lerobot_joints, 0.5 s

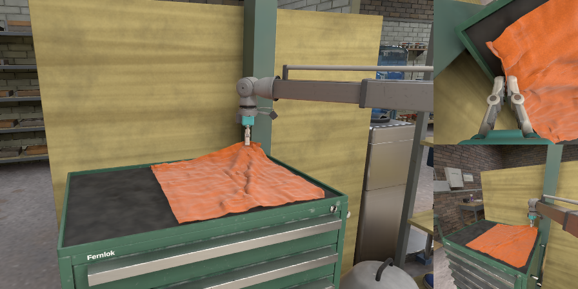R joints -24 237 244 0 -90 -30, 932 384 1022, 0 0 -100, -81 59 0, 2. Torso joints 717. Camera 56 1113 1306, 80 -55 -25, -56 -83 0
{"j1.pos": -23.6, "j2.pos": 237.4, "j3.pos": 244.0, "j4.pos": -0.2, "j5.pos": -89.9, "j6.pos": -30.5, "grip.pos": 2, "t1.pos": 717.1}

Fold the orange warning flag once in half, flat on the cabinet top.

{"j1.pos": -24.5, "j2.pos": 238.4, "j3.pos": 244.9, "j4.pos": -0.2, "j5.pos": -89.9, "j6.pos": -24.0, "grip.pos": 1, "t1.pos": 715.6}
